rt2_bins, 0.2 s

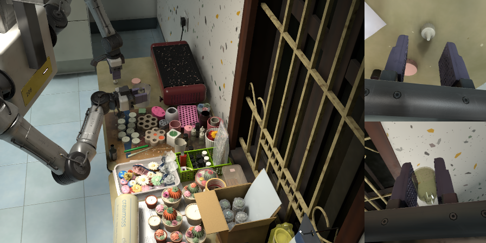R 384 244 203, 85 53 0, -53 85 0, 26. L 157 539 63, 0 0 -100, -56 83 0, 43. Base. Camera 792 -1059 1279, -14 73 -67, 98 21 3

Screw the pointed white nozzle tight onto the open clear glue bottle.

0 128 128 128 128 128 128 225 127 129 116 128 128 128 162 128 128 128
